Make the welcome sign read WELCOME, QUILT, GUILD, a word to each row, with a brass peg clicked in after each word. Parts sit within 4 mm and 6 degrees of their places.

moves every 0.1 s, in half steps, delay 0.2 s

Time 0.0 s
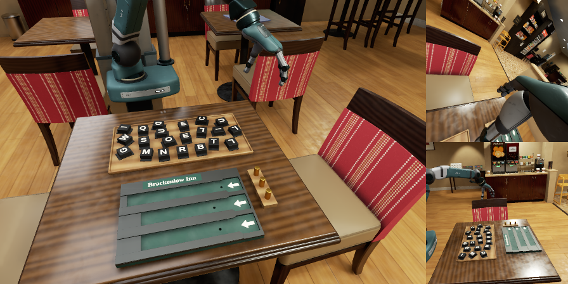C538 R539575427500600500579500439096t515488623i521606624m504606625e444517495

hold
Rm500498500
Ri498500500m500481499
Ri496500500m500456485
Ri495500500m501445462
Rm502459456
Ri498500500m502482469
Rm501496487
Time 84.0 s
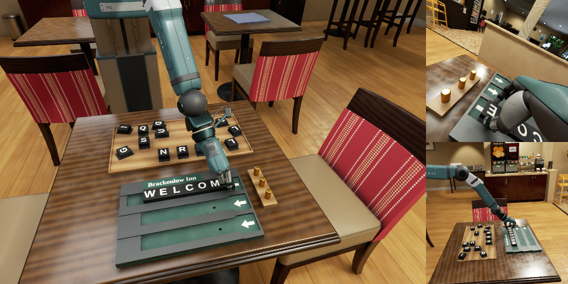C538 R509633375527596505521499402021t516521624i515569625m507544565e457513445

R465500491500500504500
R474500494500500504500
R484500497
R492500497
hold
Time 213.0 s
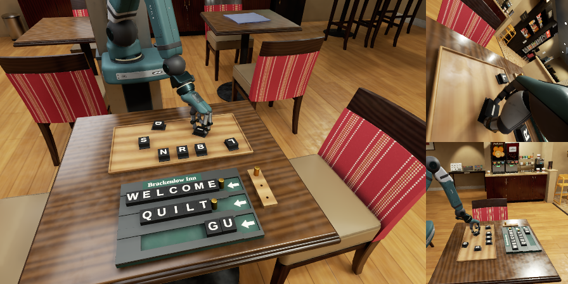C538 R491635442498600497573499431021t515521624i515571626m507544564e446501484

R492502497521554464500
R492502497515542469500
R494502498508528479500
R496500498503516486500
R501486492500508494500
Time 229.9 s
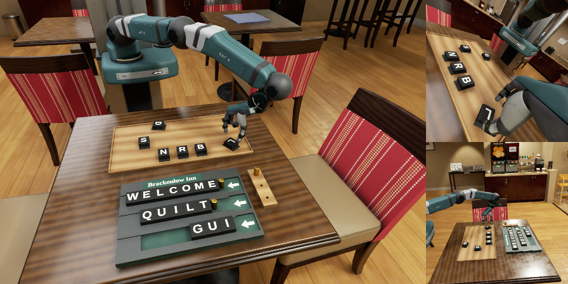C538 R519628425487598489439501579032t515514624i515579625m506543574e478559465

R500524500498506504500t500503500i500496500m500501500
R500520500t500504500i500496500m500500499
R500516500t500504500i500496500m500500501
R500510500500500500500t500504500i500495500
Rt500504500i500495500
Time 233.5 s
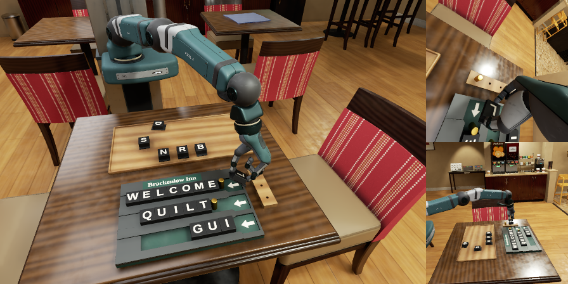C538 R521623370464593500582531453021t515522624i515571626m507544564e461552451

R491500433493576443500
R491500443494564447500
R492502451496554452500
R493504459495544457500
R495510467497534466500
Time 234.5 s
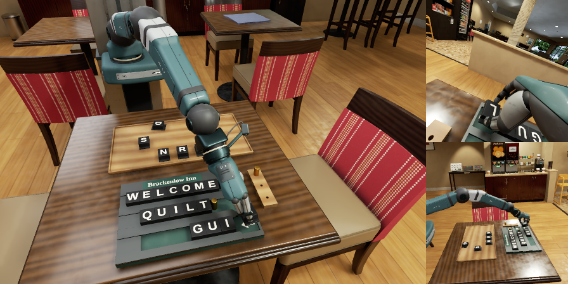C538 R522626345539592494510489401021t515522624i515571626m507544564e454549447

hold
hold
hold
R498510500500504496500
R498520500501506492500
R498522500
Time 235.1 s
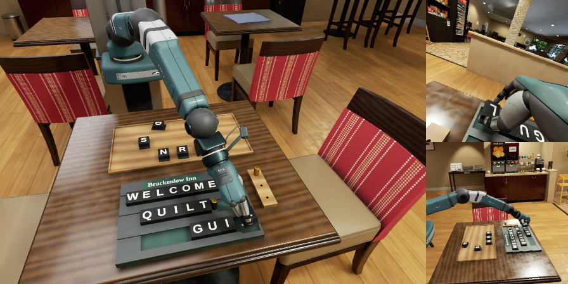C538 R521628345542590493507489401021t515522624i515571626m507544564e454549447

R500516502500502498500
R498510502
R498506504
R498502504502500500500
R500502504504500502500
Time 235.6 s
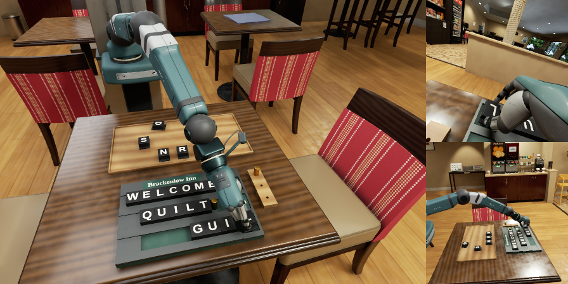C538 R521631345544590492505489401021t515522624i515571626m507544564e454551446

R502502500510500505500
R504504496513500507500
R506506495513500507500t501506499i500493498
R506508497510500505500
R506506499
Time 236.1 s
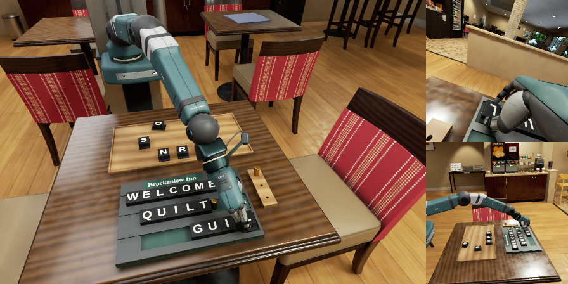C538 R522632345540592500505497400021t515522624i515571625m507544564e455555446

R504506500500500498500
R496504500498500498500
R490502497498500500500
R486498497500500502500
R482496497
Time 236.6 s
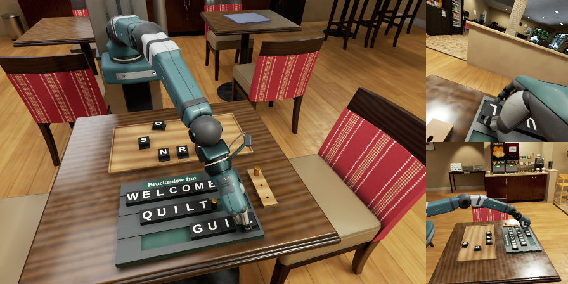C538 R522633345539592500505498400021t516522624i515571625m507544564e455557445

R470496494500500504500
R459498491500500506500
R457500490500500506500
R459500491500500504500
R469500491500500504500
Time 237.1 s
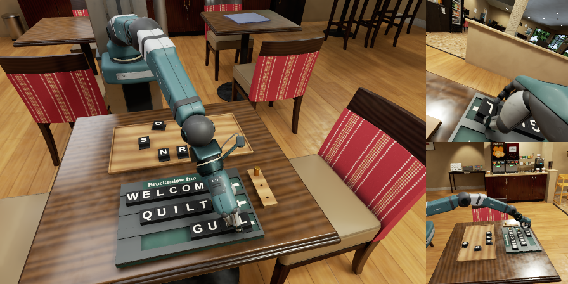C538 R515633343536593500505498400020t517522624i515570625m507544564e452554444

R476502494t498505499
Rt499502500i500495500
Rt500502500i501496500
Ri501495500
R500500500500500500500t500503499i500495499
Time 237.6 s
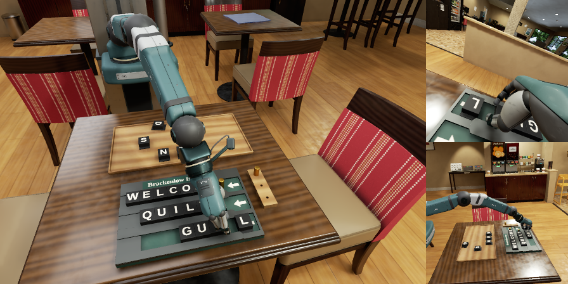C538 R509633342534594500505498400011t515529623i516565625m507544564e450552444

Rt499494501i499506501m500499506
R508492501500498500500t499485501i499516501
R518482503500496502500
R532472507502494502500m500500502
R541468509502492504500m500500504
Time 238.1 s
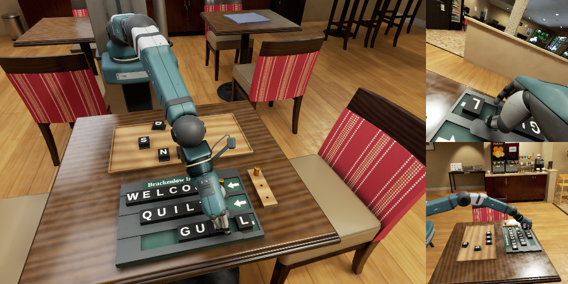C538 R511631342533594500506498400027t515518624i515576625m507543570e451552444

R541474509502492504500
R533484509502492504500
R520492506
hold
R502500500
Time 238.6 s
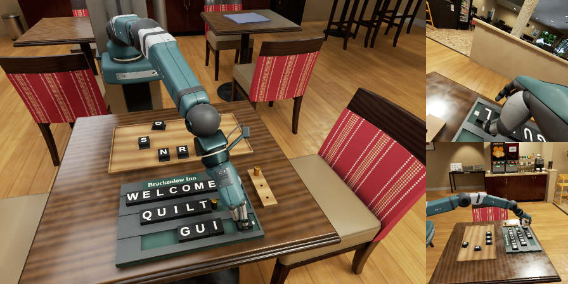C538 R520626344530595504513500401032t515515624i515579625m507543574e454556445

hold
Rt500503500i500497500
R500506500t501504500
R500516500t500502500i500499500
R502526498i500499500
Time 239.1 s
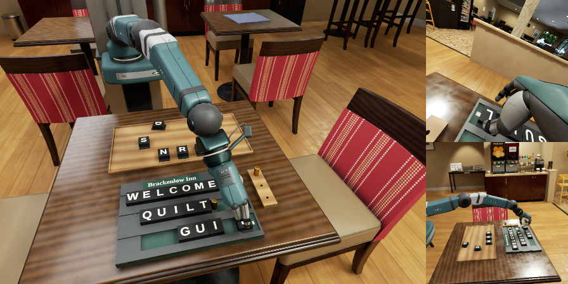C538 R520627344531595504513500401028t515517624i515577625m507543574e454556445

R502526498
R500522500
R500516500t500502500i500497500
R500510500t500505500i500495500
R500506500i500495500
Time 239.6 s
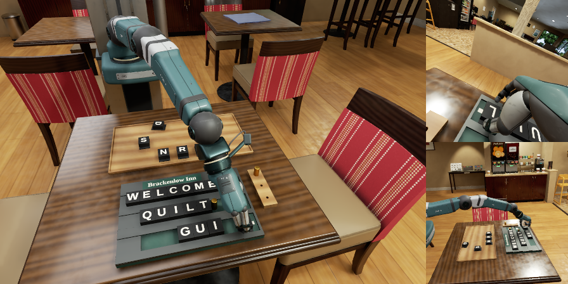C538 R520632344531595504513500401026t515518624i515575625m507543574e455560445

Rt500504500i500495500
Rt500499500i500497500
Rt500503499i500496499
Rt501506499i501494499m500500497
Rt501507499
Rt501507499i501494499m500500497
Rt500507499m500500497
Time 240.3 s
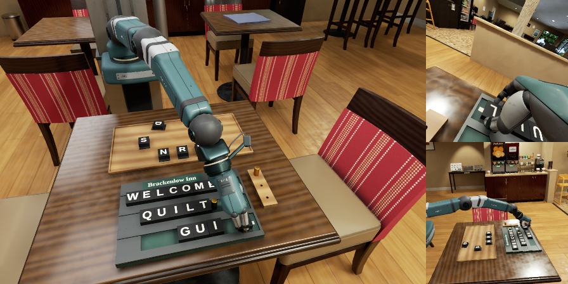C538 R520633344531595504513500401021t515521624i515571625m507543572e455561445

Rm500500497
Rm500500497
hold
Rm500500497
R486500495
R467500491500500504500
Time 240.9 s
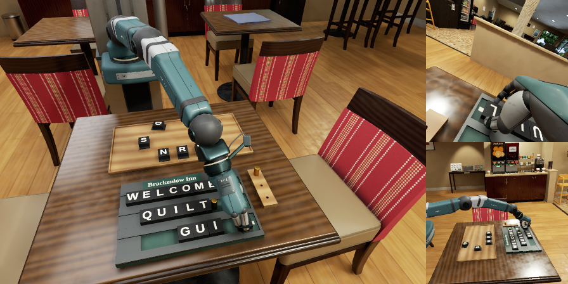C538 R520633344531595504513500401020t515522624i515571625m507544566e455561445

R457500490500500504500
R460502493500500504500
R470502494500500504500
R476502494
R484502497500500502500
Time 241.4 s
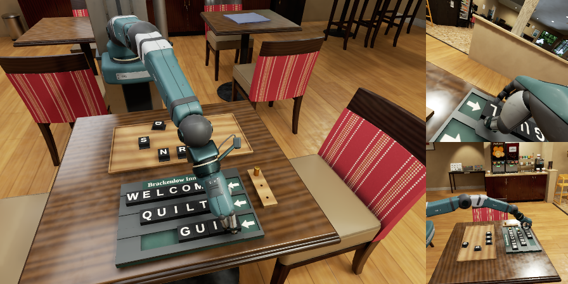C538 R512633342528596503512500401020t515522624i515571625m507543565e451557444

hold
hold
R502502500t500506499m500501499
R502500500t500503500i500497500
R497488508504502500500t500499500i500501500m500499500
R491474517508506499500t500497500i500503500m500499501
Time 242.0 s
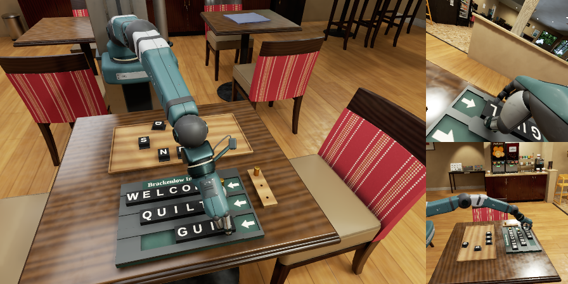C538 R510633342527596503512500401021t515522624i515571625m507544565e451556443

R479454532516514497500t500495500i500504500
R470446548524522496500t500494500i500506500m500500503
R460450567535530495500t500495500m500500506
R449466584542540497500m500500506
R437482605552550500500m500500505
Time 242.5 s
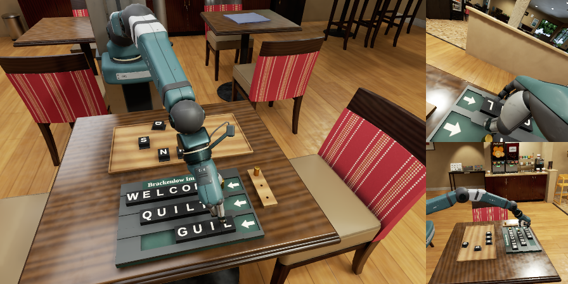C538 R504623352531594515498517401030t515516624i515578626m507543568e448539447

R428496620558560503500m500500503
R421502634559568509500m500500502
R416502642559572515500
R416500646558574523500m500501501
R418500648556574529500
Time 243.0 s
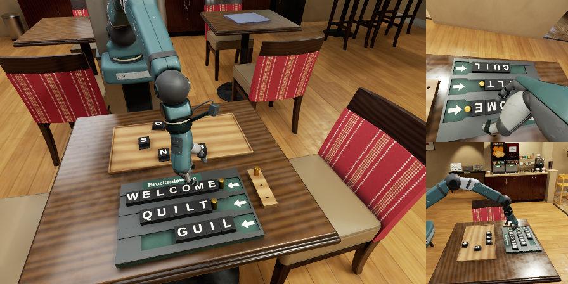C538 R489621381542583536455554429032t515514624i515579626m507543573e442520457

R419500650553572537500
R422500648551568542500
R426500644546564548500
R430500637540558551500
R442502622534548551500
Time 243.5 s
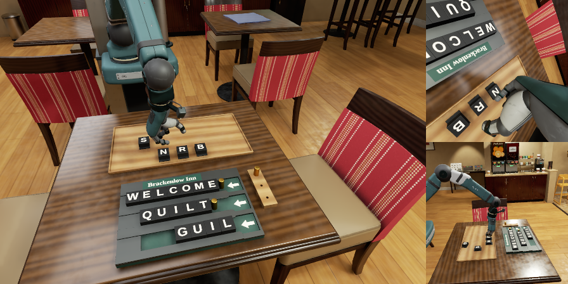C538 R467621419545578543414551499032t515514624i515579626m507544574e438510465

R451508604528538546500
R461520583521528540500
R471530564515520531500
R480532543512514523500
R488528527507508515500
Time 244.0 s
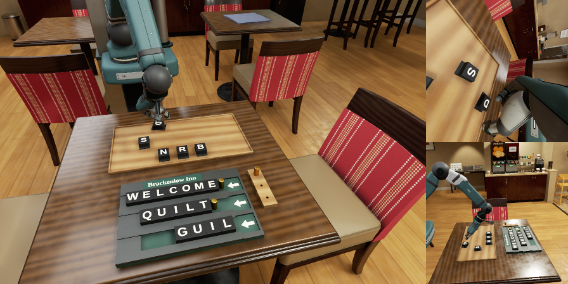C538 R453624446531582548409510540032t515514624i515579626m507544574e439510466

R495516512503504506500
hold
R500500500
hold
R500500500
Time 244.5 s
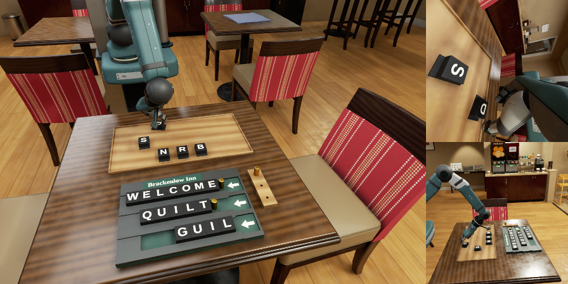C538 R451628451525583550411500545032t515514624i515579626m507544574e440512463

R500510500502498498500
R500520500504496498500
R500526498504498498500
R500524498504498498500t500501500i500499500
R500520500t500506500i500494500m500500499
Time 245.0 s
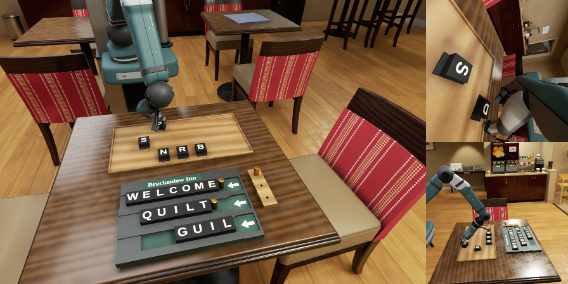C538 R451632451526581552410500544032t515514624i515579626m507544574e441515461

R500514500t500505500i500495500m499500500
R500508500t500501500i500498500
R500504500t500505499i500494499m500500499
Rt501507499i501493499m500500497
hold
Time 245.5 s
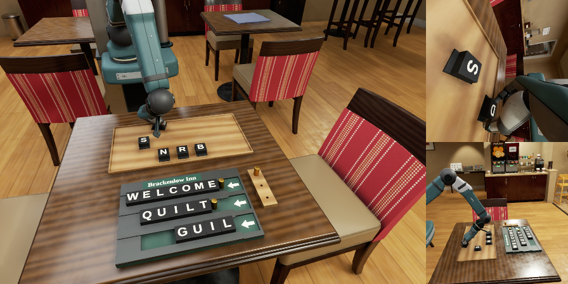C538 R451635451526581553410500543026t515518624i515574626m506544574e442517459

Ri500494499m500500497
Rt500506500m500500497
Rm500500497
Ri501493499m500500497
hold
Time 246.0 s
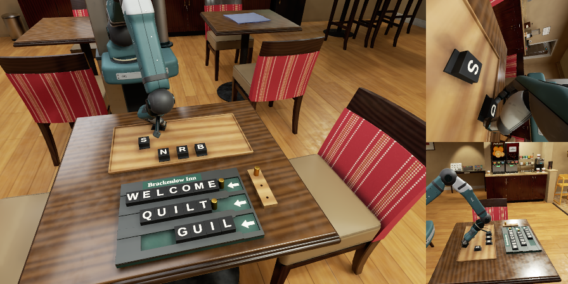C538 R451635451526581553410500543023t515520624i515573625m506544568e442517459

R500490500500498496500t500507499m500500497
R500478498499494492500
R502466496497490484500
R504462494496484476500
R509470491493476467500
R511484489491468461500
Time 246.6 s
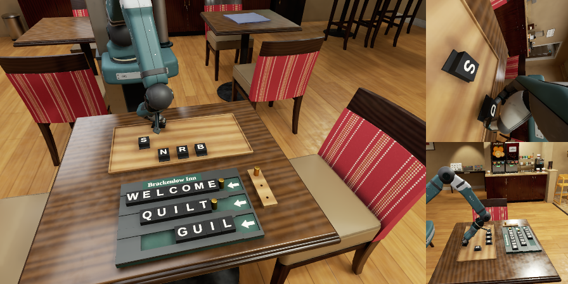C538 R451630450529579554408508538023t515520624i515573625m506544565e439512463

R513494485488460455500
R515500483484450451500
R520500480478438446500
R524500478475426444500
R526500476470414447500
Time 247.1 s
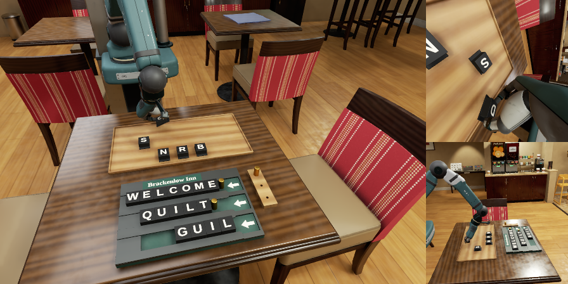C538 R456627446539571559414551495023t515520624i515573625m506544565e435504471

R528498476466406451500
R532496477461402459500
R532496479457398466500
R532496483454396474500
R531494485449394480500
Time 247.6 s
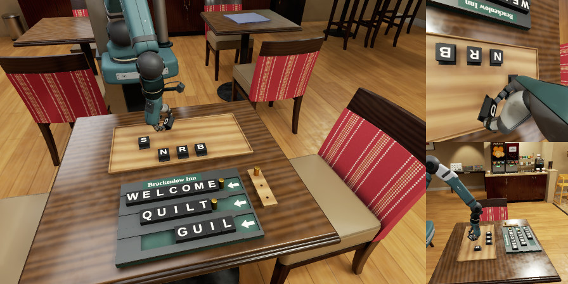C538 R462627441520576562467565432023t515520624i515573625m506544565e433498480

R533494487445396487500
R533496489442398495500
R531498493440402501500
R529498494439408505500
R524500496441420509500
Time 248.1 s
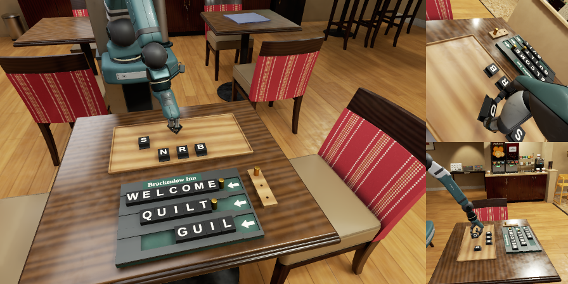C538 R468626435486597522551526418023t515520624i515573625m506544565e432494488

R522502498445432509500
R518506497451446510500
R514512497457456510500
R510524499463464509500
R508534499471474508500
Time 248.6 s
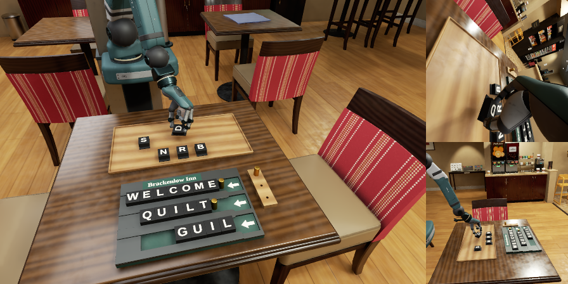C538 R474627432482589459592501462023t515520624i515573625m506544565e436496487

R506536499480484504500
R504530498488490503500
R502520500
R502512500
R502506500504504498500
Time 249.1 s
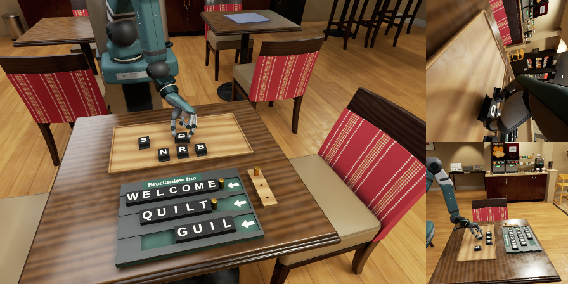C538 R475634431486581443597500476023t515520624i515573625m506544565e444503478

R500502498510508497500
R500498496521518494500
R500498496527524492500
R500498496519518494500
hold
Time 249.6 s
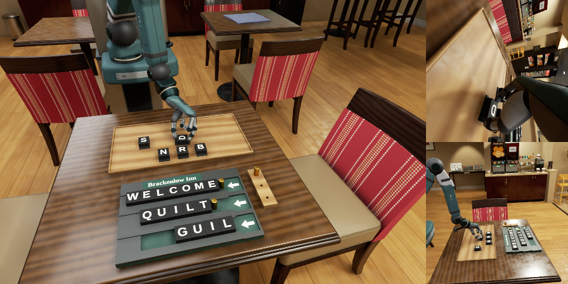C538 R476635431483588455594500465023t514520624i515573625m506544565e442502479

hold
hold
R498500496521524490500
R499498492538550477500
R497498488545568468500
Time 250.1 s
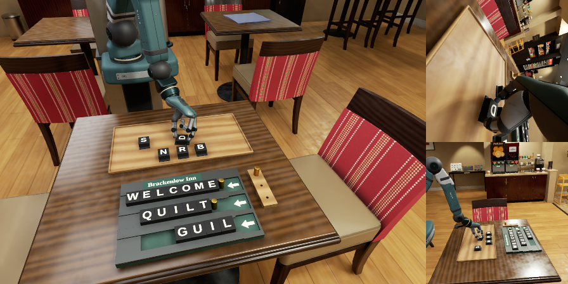C538 R476635431483592463590499457023t514521624i515573625m506544565e441501480

R495498490543574463500
R493500493538578459500
R491500493530580452500
R488502497522576450500
R488502499516570449500
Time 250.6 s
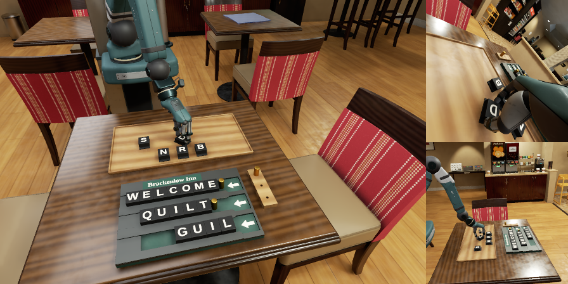C538 R475635430503600501551499414022t514521624i515572625m506544565e438501478

R490504501510556455500
R492504501505542462500
R494502500502528474500
R496500502501516484500
R500486500499508492500
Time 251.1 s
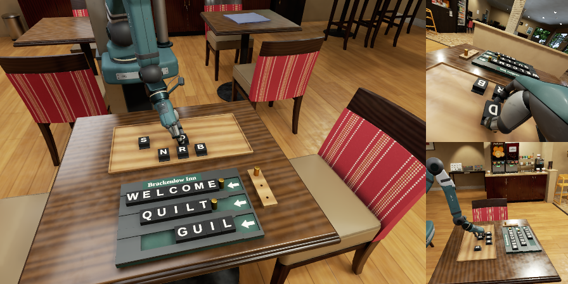C538 R475635430543590500501500400022t514521624i515572625m506544565e439503474

R502472498
R507454487
R514446473500500500500
R526450452
R538462433498502498500
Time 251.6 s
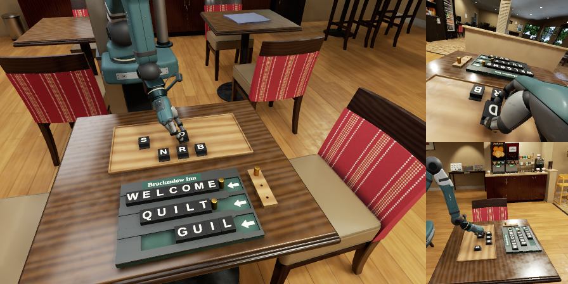C538 R476628428548587498496500400022t515521624i515572625m506544565e435499480

R550480410498502496500
R557494392498502496500
R566500377496502496500
R571500369496504496500
R571500365496504496500
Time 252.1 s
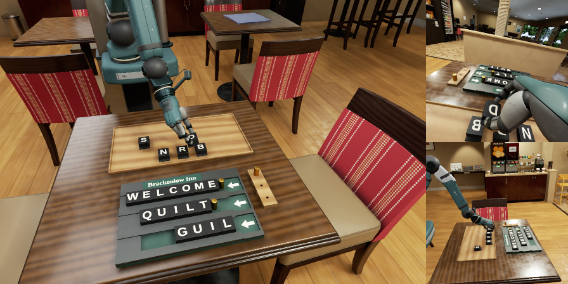C538 R488622407550586496495499400022t515521624i515572625m506544565e439503474

R572500361496504496500t502506499
R572502361495504494500
R571502365
R564502377494502496500
R557504388494502496500
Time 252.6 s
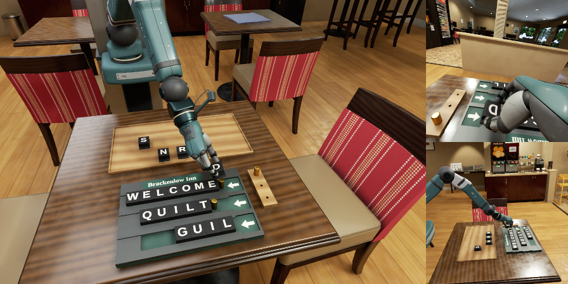C538 R507622372554584493492497400021t516521624i515572625m506544565e447522458

R546514407496502496500
R534524429496502496500
R522526452
R513522469498502498500
R505514484
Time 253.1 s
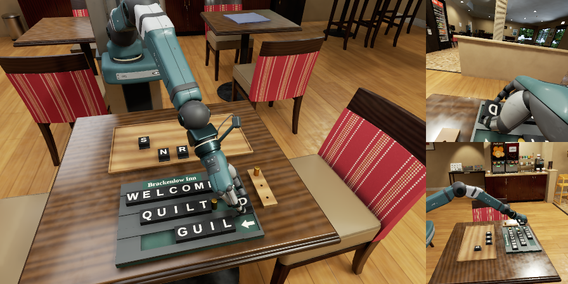C538 R520625348556583490490495401021t516521624i515572625m506544565e453543448

Rt499506499
hold
hold
hold
hold
